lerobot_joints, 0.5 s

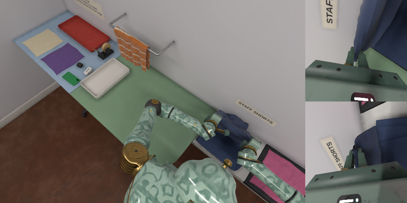R joints 81 37 -94 115 44 -94 30, 576 -142 156, 82 -3 -57, -57 3 -82, 12. L joints 76 28 -88 110 43 -97 24, 579 75 161, 83 -3 -56, -56 2 -83, 12. Torso joints 319. Base. Camera -14 74 1129, 39 32 -86, 63 -77 -1
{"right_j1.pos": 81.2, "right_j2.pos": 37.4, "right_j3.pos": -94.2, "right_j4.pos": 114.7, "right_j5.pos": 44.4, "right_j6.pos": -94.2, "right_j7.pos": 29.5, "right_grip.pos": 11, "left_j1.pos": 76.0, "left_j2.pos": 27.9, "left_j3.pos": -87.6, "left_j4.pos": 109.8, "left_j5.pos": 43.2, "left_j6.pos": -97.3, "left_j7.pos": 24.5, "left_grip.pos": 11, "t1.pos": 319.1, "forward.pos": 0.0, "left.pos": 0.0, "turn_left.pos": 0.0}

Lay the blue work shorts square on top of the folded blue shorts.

{"right_j1.pos": 79.9, "right_j2.pos": 37.6, "right_j3.pos": -94.5, "right_j4.pos": 116.1, "right_j5.pos": 43.4, "right_j6.pos": -95.7, "right_j7.pos": 31.1, "right_grip.pos": 7, "left_j1.pos": 74.7, "left_j2.pos": 28.3, "left_j3.pos": -87.9, "left_j4.pos": 111.5, "left_j5.pos": 42.2, "left_j6.pos": -98.7, "left_j7.pos": 25.9, "left_grip.pos": 6, "t1.pos": 319.1, "forward.pos": 0.0, "left.pos": 0.0, "turn_left.pos": 0.0}
